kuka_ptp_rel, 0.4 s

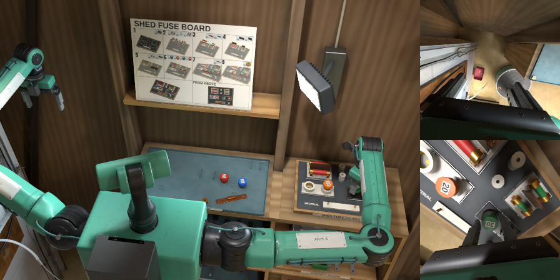R joints 80 84 -74 84 -91 96 128, 505 -661 65, 0 1 -100, 80 -60 -1, 42. L joints 151 63 -125 90 115 -111 24, 500 476 342, 0 0 -100, 0 -100 0, 110. Torso joints 503. Base. Camera -673 -312 1387, 71 12 -69, 15 -99 -2

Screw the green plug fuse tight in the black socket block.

R: PTP_REL {A1 -1.72, A2 0.00, A3 1.90, A4 0.17, A5 -0.37, A6 0.11, A7 -50.72}
